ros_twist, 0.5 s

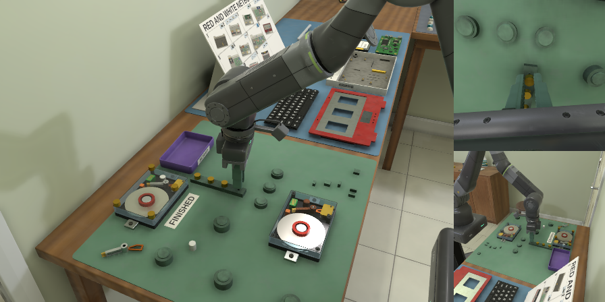R 592 -47 39, 0 0 -100, -21 98 0, 13. Base. Camera 320 574 616, 35 -73 -59, -91 -42 -2

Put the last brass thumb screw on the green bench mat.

twist: {linear: {x: 0.000, y: 0.000, z: -0.012}, angular: {x: -0.02, y: 0.00, z: -0.02}}
gripper: {position: 0.000}
cmd_vel: {linear: {x: 0.000, y: 0.000}, angular: {z: 0.000}}
